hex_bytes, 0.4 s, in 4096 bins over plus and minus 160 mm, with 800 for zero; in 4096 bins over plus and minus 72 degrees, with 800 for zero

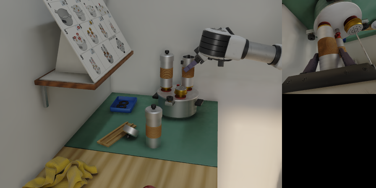R 223 413 1332, -66 70 26, -36 0 -93, 66. Base. Camera 633, 0 38 92, 100 1 0

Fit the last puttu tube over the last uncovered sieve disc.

8008037DC80080080042B800800800
